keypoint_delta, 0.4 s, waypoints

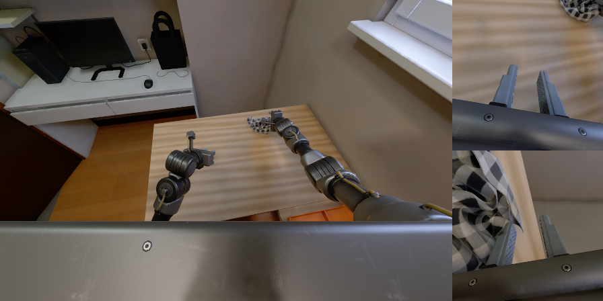R 276 679 671, -5 50 86, -8 -86 50, 34. L -74 566 344, 30 71 64, 95 -14 -29, 28. Base. Head 0 58. Camera 744, 0 85 53, 100 0 0

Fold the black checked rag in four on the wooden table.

R500503504500499501500498500 L500500500 B500500500
